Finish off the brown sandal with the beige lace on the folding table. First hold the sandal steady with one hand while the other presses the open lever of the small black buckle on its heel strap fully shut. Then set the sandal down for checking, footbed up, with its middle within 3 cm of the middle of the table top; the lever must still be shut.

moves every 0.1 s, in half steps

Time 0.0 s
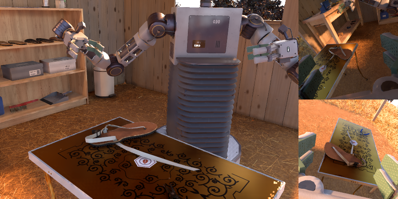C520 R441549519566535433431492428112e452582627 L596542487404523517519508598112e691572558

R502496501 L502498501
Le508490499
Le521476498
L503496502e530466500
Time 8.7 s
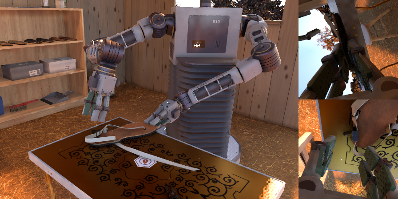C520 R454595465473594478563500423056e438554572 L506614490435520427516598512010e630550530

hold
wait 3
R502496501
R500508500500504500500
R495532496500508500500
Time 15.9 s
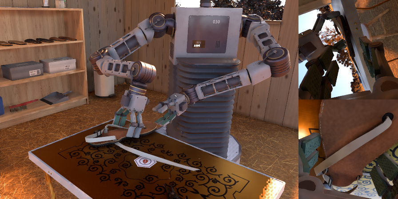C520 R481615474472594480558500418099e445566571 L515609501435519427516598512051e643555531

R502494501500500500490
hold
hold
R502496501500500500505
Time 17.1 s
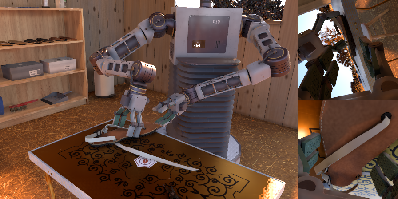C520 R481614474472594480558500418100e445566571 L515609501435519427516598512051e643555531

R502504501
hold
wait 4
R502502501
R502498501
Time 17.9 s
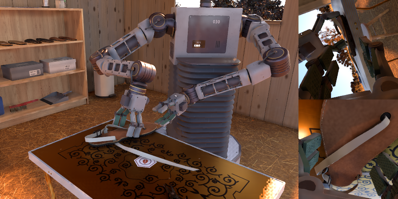C520 R481614474473594480558500418098e445566571 L515610500435519427516598512051e643555531

R502496501
hold
hold
R507496488
R516498469
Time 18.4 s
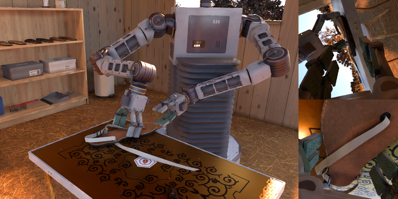C520 R481614473472594480558500418098e445566570 L515609501435519427516598512051e643555531

R524498448
R532498434
R536496425
R537496423e557504433
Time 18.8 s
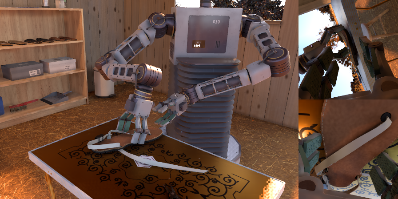C520 R487615460472594481558501418098e455570559 L515609500435519427516598512051e643555531

R536496425
R535494426
R535496426
R536496425
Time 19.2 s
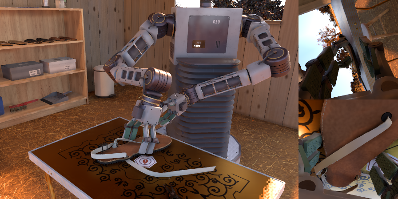C520 R494615444472594481558501418097e468569546 L515609500435519427516598512051e643555531

R535496426
R537494428
R531494438
R524496451
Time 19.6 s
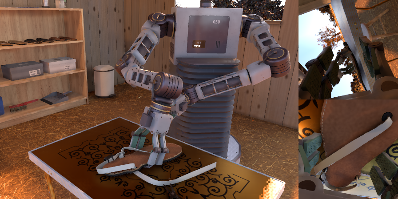C520 R501615429472594481558501418097e482565535 L515609500435519427516598512051e643555531

R518498463498500499500
R512498474
R508498486
hold
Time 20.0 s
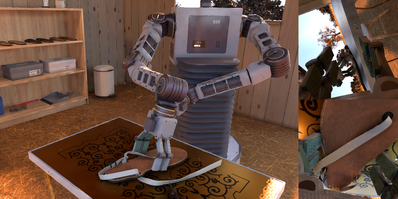C520 R503615423472594481558501418097e489562530 L515609501435519427516598512051e643555531

hold
hold
hold
R502498501498500499515
hold
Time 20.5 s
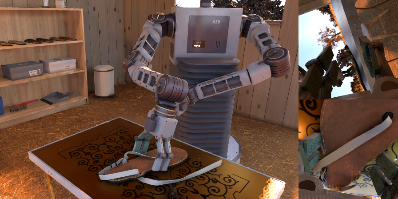C520 R503615423472594481558501418098e489562530 L515609501435519427516598512051e643555531

hold
hold
hold
hold
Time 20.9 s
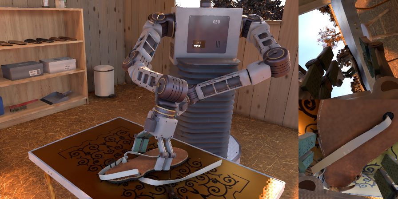C520 R503615423473594480558500418112e489562530 L515609500435519427516598512051e643555531

hold
R500494503
R504480505
R508456509
R511432518
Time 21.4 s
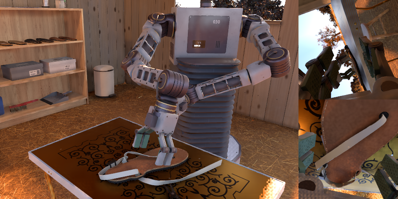C520 R504610424473594480558500419112e488561530 L515609500435519427516598512051e643555531

R512418531e475486504
R512410544e468486506
R515404554
R514424545502500501500
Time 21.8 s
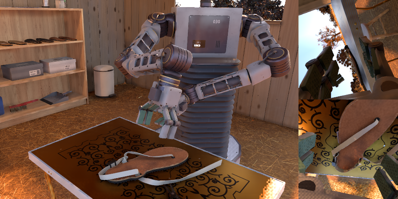C520 R507592432473594479558499419112e481560532 L515609501435519427516598512051e643555531

R508458526
hold
R500496503
hold
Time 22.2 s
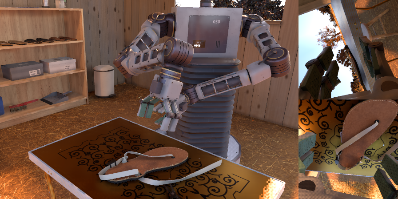C520 R508589434472594480558500419112e480559533 L515610500435519427516598512051e643555531

hold
hold
hold
hold
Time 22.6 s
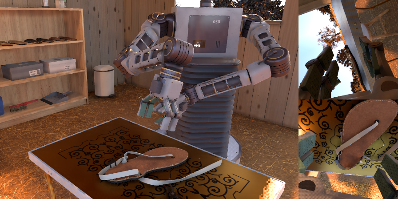C520 R507589434472594481558500419112e480559533 L515609500435519427516598512051e643555531

hold
hold
hold
hold
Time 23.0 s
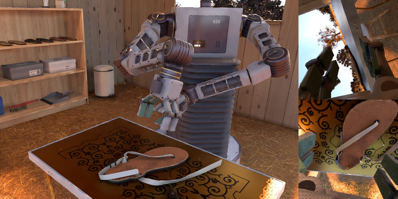C520 R507589434472594481558500419112e480559533 L515609500435519427516598512051e643555531

done
